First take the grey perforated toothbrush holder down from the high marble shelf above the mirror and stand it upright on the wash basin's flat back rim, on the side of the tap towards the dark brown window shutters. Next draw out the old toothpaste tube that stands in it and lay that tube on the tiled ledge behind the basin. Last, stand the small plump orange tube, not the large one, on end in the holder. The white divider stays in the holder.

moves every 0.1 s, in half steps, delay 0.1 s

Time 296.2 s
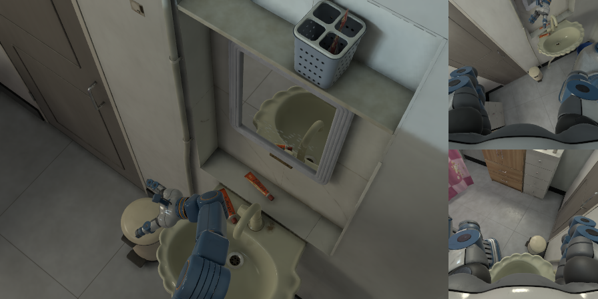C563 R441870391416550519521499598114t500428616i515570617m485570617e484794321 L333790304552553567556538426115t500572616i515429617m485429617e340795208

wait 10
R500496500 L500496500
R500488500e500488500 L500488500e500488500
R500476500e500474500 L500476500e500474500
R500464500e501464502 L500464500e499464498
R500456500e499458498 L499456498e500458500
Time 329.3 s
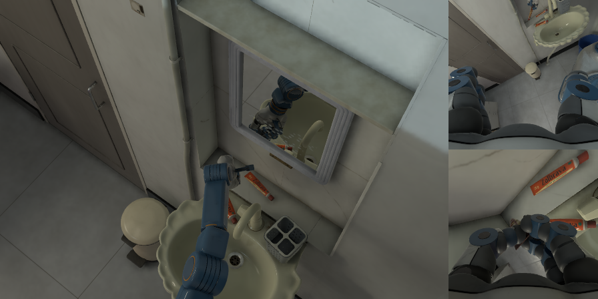C563 R498923442517587546514544411000t500491607i515506610m485507611e481859342 L333832304552553567556538426115t500572616i515429617m485429617e340838208

R478522516500506500500
R471530523500506500500
R469532524499506498500
R471534523499506498500
R474534522500506500500
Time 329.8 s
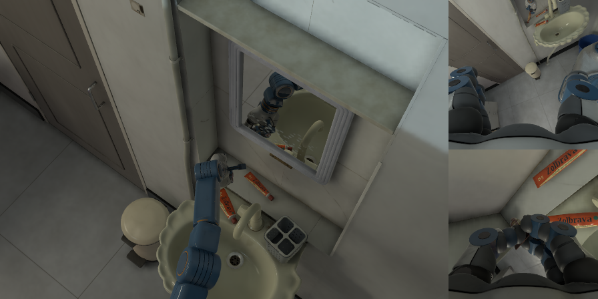C563 R492930446520588544510543410000t500491607i515506610m485507611e477864346 L333832304552553567556538426115t500572616i515429617m485429617e340838208

R493532509
R514530496500502500500
R528524490502502499500
R530522488t500501499
R530522489500500500500
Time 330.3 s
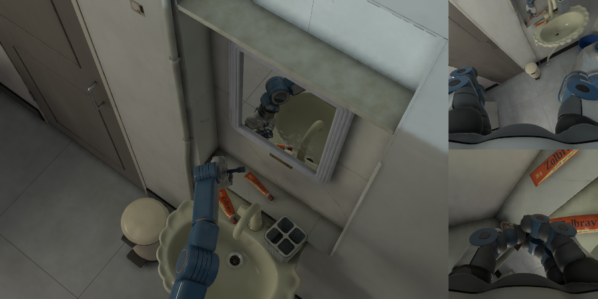C563 R493938447521587544507543410000t500492607i515506610m484507610e476869349 L333832304552553567556538426115t500572616i515429617m485429617e340838208

R531522491m502498499
R529524492
R527526493
R526528495
R528528499
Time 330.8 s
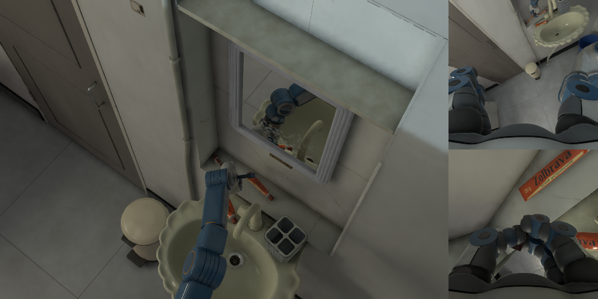C563 R501945445521587544507543410000t500492607i515506610m485507611e480872349 L333832304552553567556538426115t500572616i515429617m485429617e340838208

R525528503
R522530501
R520526500
R516520502
R509510501
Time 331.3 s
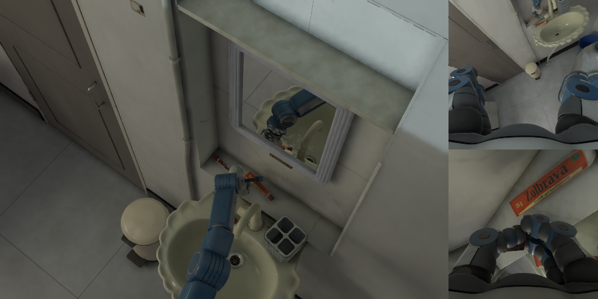C563 R507952446521587544507543410000t500492607i515506610m485507611e483880349 L333832304552553567556538426115t500572616i515429617m485429617e340838208

R502504499
hold
hold
R500498500m501499500
R500496500t500499500m500499500
R498494501i500501500m500501500
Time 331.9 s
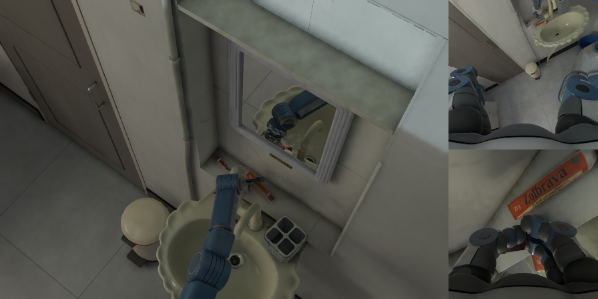C563 R508953446521587544507543410000t500492607i515506610m485507611e483882350 L333832304552553567556538426115t500572616i515429617m485429617e340838208

R498492501t500498500i500502501m500502500
R500482500t500497500i500503500m501503500
R502468499t500497500i500505499m501505498e495480498
R501460497497494499500t500491501i500510499m500511500
R500460496494488496500t500490501i500513501m500511499
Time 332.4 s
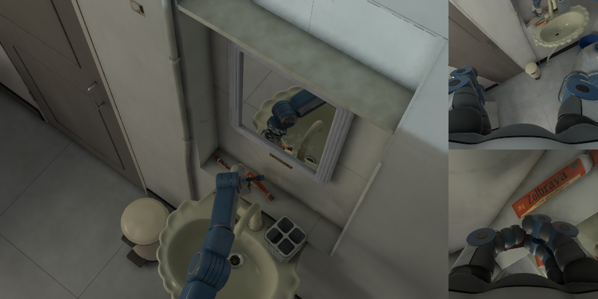C563 R508949446521587544507543410000t500489607i515508610m485509611e482879349 L333832304552553567556538426115t500572616i515429617m485429617e340838208

R503470492492482490500t500491501i500510500
R504484490488476488500
R504488488486470486500m500503500
R504488488486470486500
R505486487486470486500
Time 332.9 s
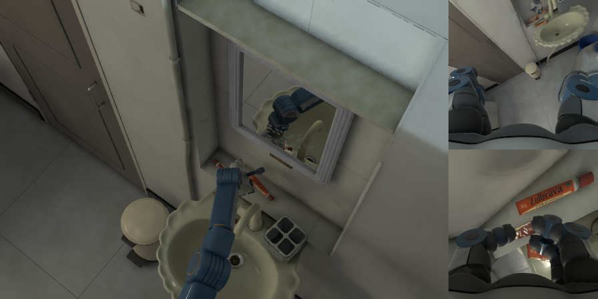C563 R509942444521589540528534410018t500479608i515520609m485520609e483876348 L333832304552553567556538426115t500572616i515429617m485429617e340838208

R504486488486470486500
R504486488486470486500
R504488488486470486500
R506488489486470486500
R508486488486470486500
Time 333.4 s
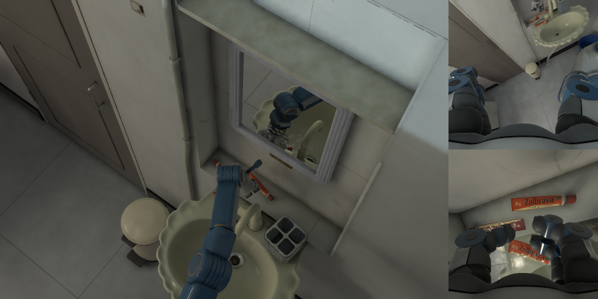C563 R510939441522591534556516419019t500478608i515520609m485520610e484874347 L333832304552553567556538426115t500572616i515429617m485429617e340838208

R511488489486470488500
R511488489488468488500
R515490489488468488500
R520490490488468488500
R521492489486468488500
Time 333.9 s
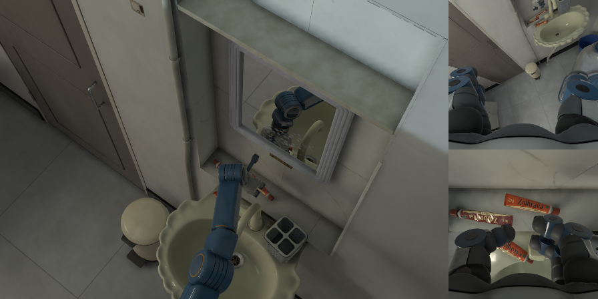C563 R513935438524592530579499438019t500478608i515520609m485520610e485873346 L333832304552553567556538426115t500572616i515429617m485429617e340838208

R524490490487468490500
R525492492489468489500
R527492491489468489500
R526492489489468489500
R527492491489468489500
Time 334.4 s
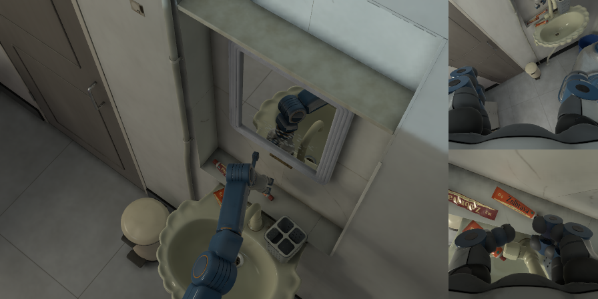C563 R519933435525593527593485466019t500478608i515520609m485520610e487875346 L333832304552553567556538426115t500572616i515429617m485429617e340838208

R527494491490468491500
R528502488491468495500
R529516486497468503500
R529530486503468512500
R527538487507474517500
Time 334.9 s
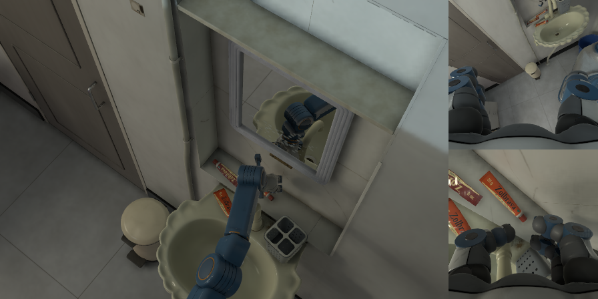C563 R527934432522594527598478497019t500478608i515520609m485520610e491877344 L332832304552553567556538426115t500572616i515429617m485429617e340838208

R521538489508480518500
R516528491506486515500
R510518494504492509500
R505508496
R499502498501500502500
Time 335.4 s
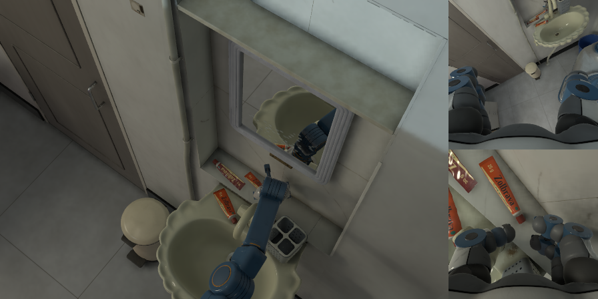C563 R532942430504594535599491513019t500478608i515520609m485520610e498885341 L333832304552553567556538426115t500572616i515429617m485429617e340838208

hold
hold
R500514500499498498500
R500528500497498497500
R498536501497498497500
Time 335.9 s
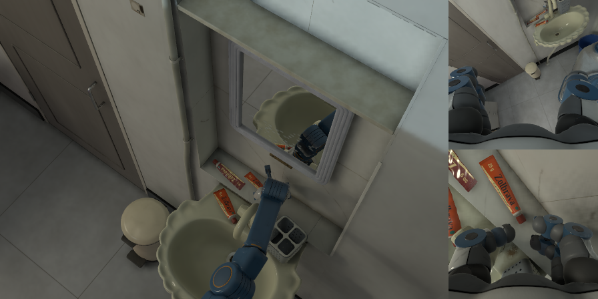C563 R532943430503594535599491514019t500478608i515520609m485520610e499885340 L332832304552553567556538426115t500572616i515429617m485429617e340838208

R498536501498498496500
R499534498498498496500
R501530497498498496500
R500526500
R500524500
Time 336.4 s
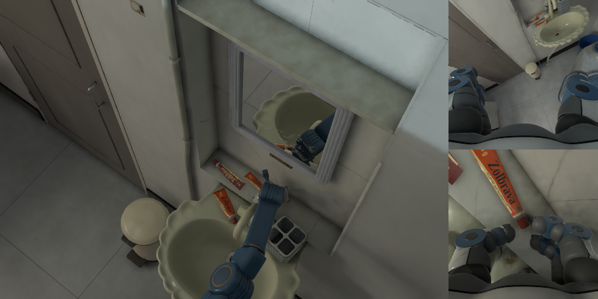C563 R532953429506594533598489516019t500478608i515520609m485520610e498890342 L333832304552553567556538426115t500572616i515429617m485429617e340838208

R500518500
R499514498
R500508500
hold
hold
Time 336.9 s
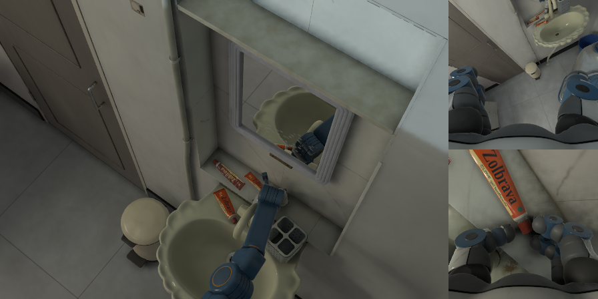C563 R532957429506594533598488516019t500478608i515520609m485520610e498893342 L333832304552553567556538426115t500572616i515429617m485429617e340838208

Rt500502500i500498500m500497500
Rt500505500i500495500m500495500
Rm500495500
Rt500505500i500495500m500494499
Rt500505500i500495500m500494501
Rt500505500i500494502m500494503
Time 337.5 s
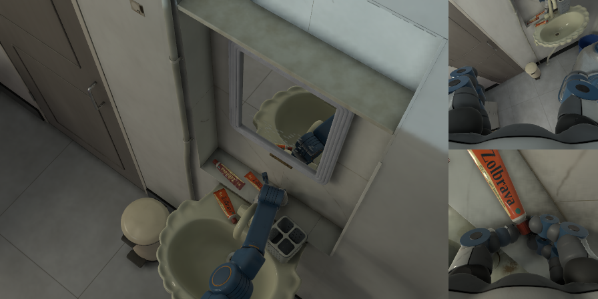C563 R532957430506594533598488516009t500484608i515516610m485515610e498893342 L333832304552553567556538426115t500572616i515429617m485429617e340838208

Rt500501500i500500499m500494502
Rt500499500m500494501
Rt500501499i500496498m500500499
Rt500504497i499494498m499500498
Rt500506496i499492497m499500498
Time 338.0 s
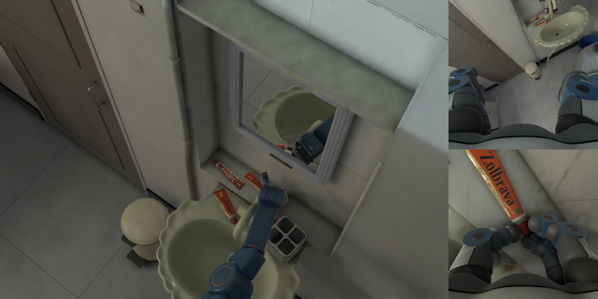C563 R532957430506594533598488516003t500485608i516515611m485508610e498893342 L333832304552553567556538426115t500572616i515429617m485429617e340838208

Rt500506496m499499499
R500498500t500504498i499494496m500501500
R500486500t500503499i499494497m501500500
R500472500t500502499i499495497m500501500
R500462500
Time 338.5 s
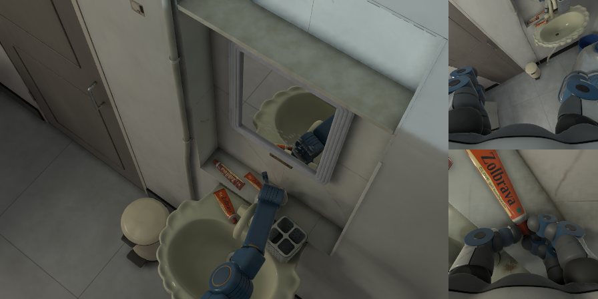C563 R532956430506594533598488516002t500487608i516514612m485508609e498893342 L333832304552553567556538426115t500572616i515429617m485429617e340838208

R500462500
R502462499500498500500
R504468498499494498500
R507476497502486495500e505478496
R511486495503478492500
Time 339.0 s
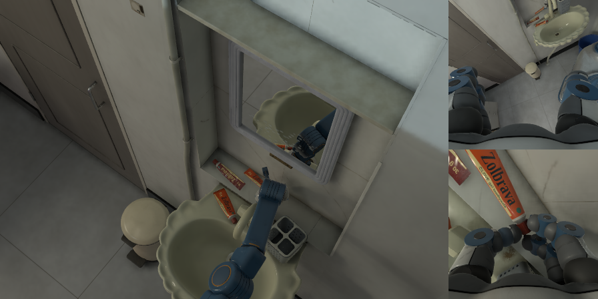C563 R532946430506594533597487519002t500487608i516514612m485509609e498888341 L333832304552553567556538426115t500572616i515429617m485429617e340838208

R515492494504472490500
R517492493505468487500
R517486493505466485500
R518482490504468483500
R517474489502470480500
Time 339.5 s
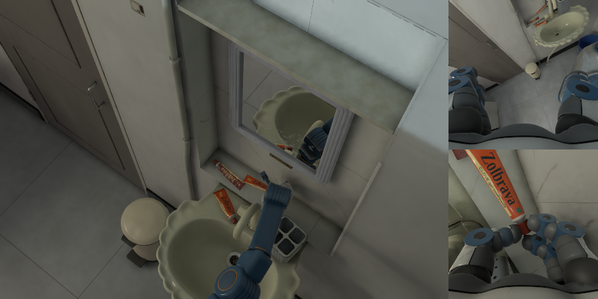C563 R536943428507592538586475545002t500487608i516514612m485509609e502883337 L333832304552553567556538426115t500572616i515429617m485429617e340838208

R519466483500474474500
R519458479498478470500
R519454477498484468500
R518448475495486467500
R517446473494488466500
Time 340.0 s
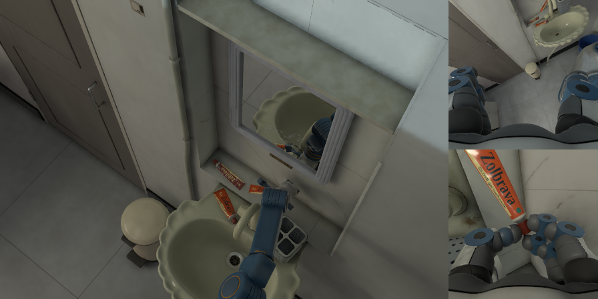C563 R542933423523589540565455561002t500487608i516514612m485509609e505870330 L333832304552553567556538426115t500572616i515429617m485429617e340838208

R515444474496490465500
R513444473496490465500
R511444469494488466500
R509444466494488466500
R507444465494490466500
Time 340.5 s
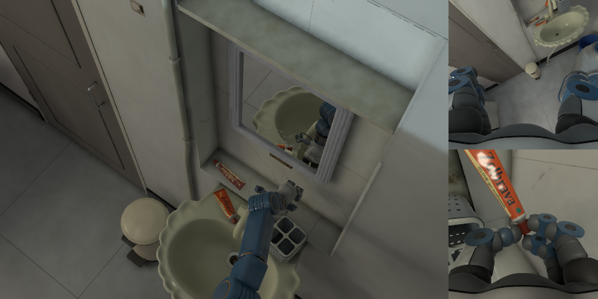C563 R545918415546579541540440570002t500487608i516514612m485509609e501853323 L333832304552553567556538426115t500572616i515429617m485429617e340838208

R504444464495490467500
R501444461495488467500
R500446459494488466500
R495452457492486466500
R493460453491486467500
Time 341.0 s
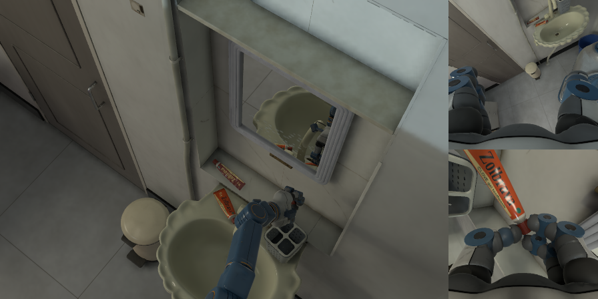C563 R546903404565562544511435575002t500487608i516514612m485509609e493838314 L333832304552553567556538426115t500572616i515429617m485429617e340838208

R490468450489486468500
R486476447489486468500
R484484446487486469500
R483490444485486469500
R484496446486488471500
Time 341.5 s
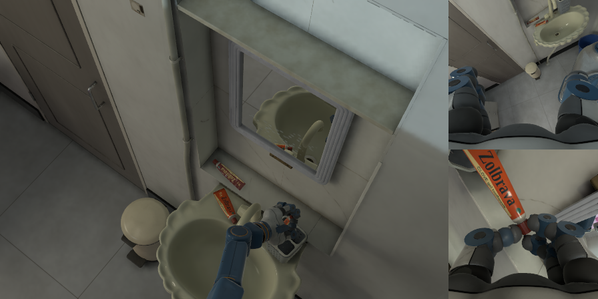C563 R542897390575546548482445581002t500487608i516514612m485509609e487829303 L333832304552553567556538426115t500572616i515429617m485429617e340838208

R484496452487490475500i498495497
R489496468490492482500
R493498479494494490500
hold
R498500496499500498500
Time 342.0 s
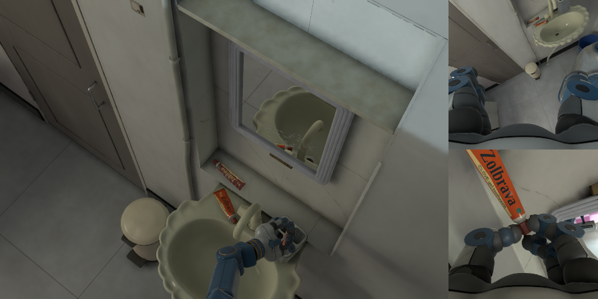C563 R539896380578537551466457584002t500487608i516514612m485509609e484825296 L333832304552553567556538426115t500572616i515429617m485429617e340838208

hold
hold
R500506500506502498500
R502512499511502495500
R500516500515502494500
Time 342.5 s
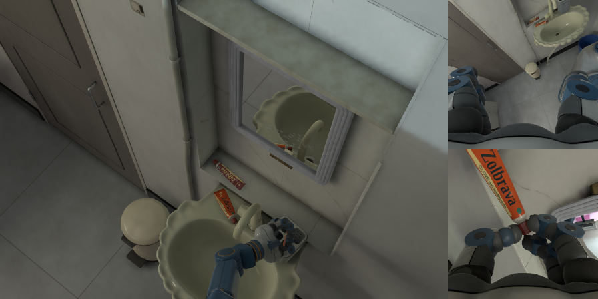C563 R539897380579534551466455583002t500487608i516514612m485509609e484825297 L332832304552553567556538426115t500572616i515429617m485429617e340838208

R499518498514502492500
R499526498510502494500
R499534498
R499538498
R500538500
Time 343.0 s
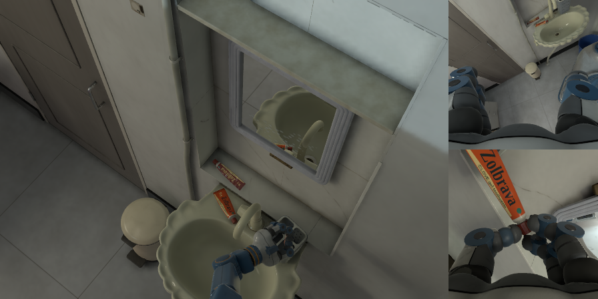C563 R539904380581526552465449579002t500487608i516514612m485509609e488829302 L333832304552553567556538426115t500572616i515429617m485429617e340838208

R497540499
R497546499
R497552497
R497556497
R497556497
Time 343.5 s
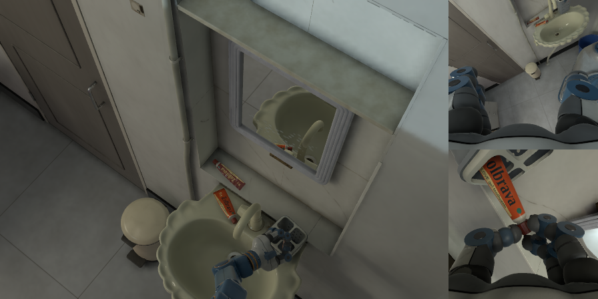C563 R538917379581526552465449579002t500487608i516514612m485509609e493836309 L333832304552553567556538426115t500572616i515429617m485429617e340838208

R495554498
R495544498
R497532499
R499516498
hold
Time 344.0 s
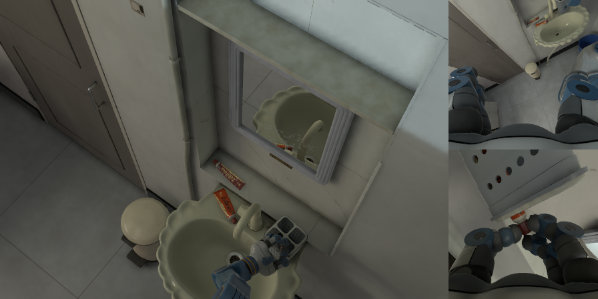C563 R538929379581526552465449579002t500487608i516514612m485509609e497844317 L333832304552553567556538426115t500572616i515429617m485429617e340838208

hold
hold
R500498500t500501499i498496497
Rt500501500i499498499
R500496500t500499500i500501499m500501499
R500496500t500499500i500502499m500502499
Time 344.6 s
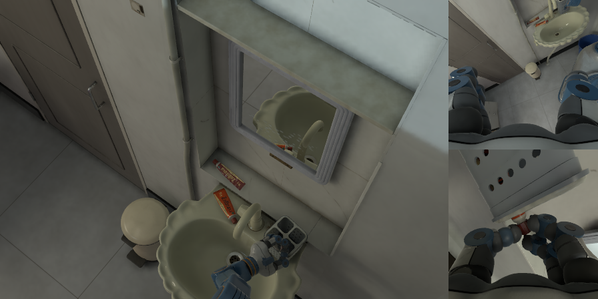C563 R538929379581526552465449579003t500486608i515514612m485509609e498845317 L333832304552553567556538426115t500572616i515429617m485429617e340838208

R497492497t500498500i500503499m500503499
R493486494t500497500i500503500m500504500
R486478493t500494500i500505500m500507501
R480472489501500502500t500489500i500509499m500513501
R476464484498500505500t500486500i500513499m500514501
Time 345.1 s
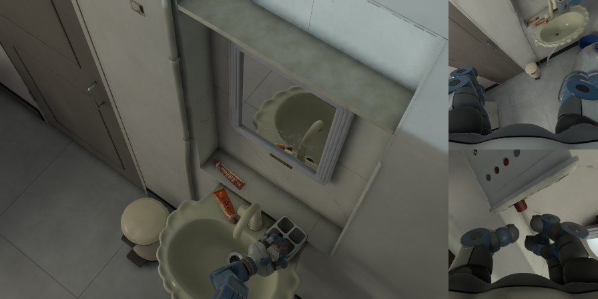C563 R535925378581526552465449579012t500482608i516519611m485514608e496842315 L333832304552553567556538426115t500572616i515429617m485429617e340838208

R473458481495500509500t500483501i500516500m500520502
R467448479491500515500t500481504i500519504m500520505
R462440477487500521500t500482506i500520507m500520507
R460434471486500523500t500484506
R458434472484500524500t500490504m500510503
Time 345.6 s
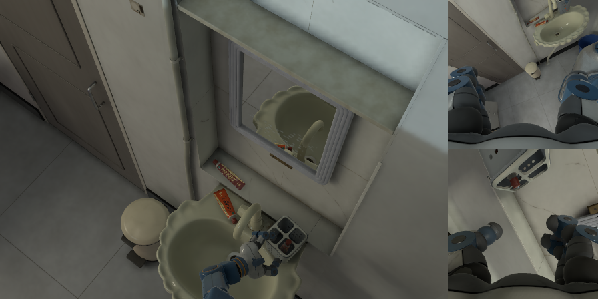C563 R527911372577541550472452583059t500458613i516541615m485539614e487828302 L333832304552553567556538426115t500572616i515429617m485429617e340838208

R461438475486500523500m500507502
R465444478487500521500
R471458484489500515500
R481472491494500511500
R491486495
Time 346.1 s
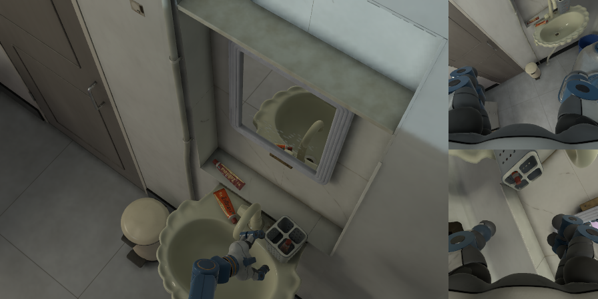C563 R517897366567559544479457588074t500451616i516547617m485548617e474818281 L332832304552553567556538426115t500572616i515429617m485429617e340838208

R499496498
hold
hold
hold
hold
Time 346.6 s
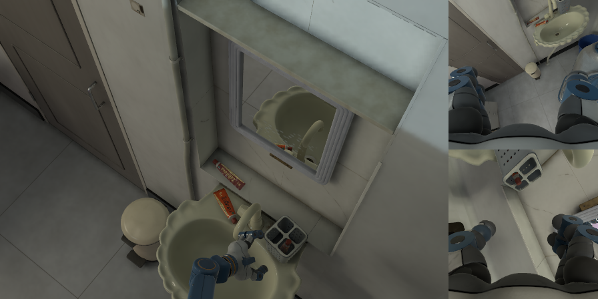C563 R517896365567560544480457588074t500451616i516547617m485548617e473817279 L333832304552553567556538426115t500572616i515429617m485429617e340838208

hold
hold
hold
hold
hold
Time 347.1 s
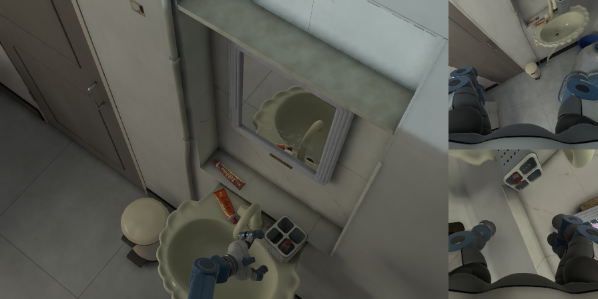C563 R517896365567560544480457588074t500451616i516547617m485548617e473817279 L333832304552553567556538426115t500572616i515429617m485429617e340838208

done
